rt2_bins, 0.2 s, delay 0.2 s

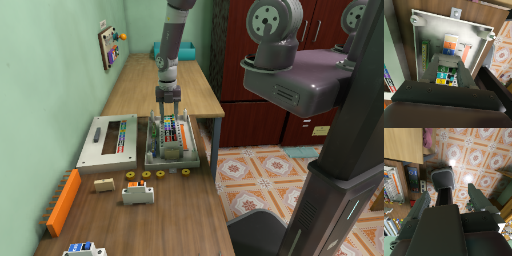R 385 -146 371, 0 0 -100, 0 -100 0, 94. L 379 335 71, -1 -1 -100, -35 -94 1, 44. Base. Camera -372 630 502, 75 -40 -52, -46 -89 2

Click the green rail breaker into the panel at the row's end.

0 129 128 128 128 128 128 0 128 128 132 128 128 128 162 128 128 128
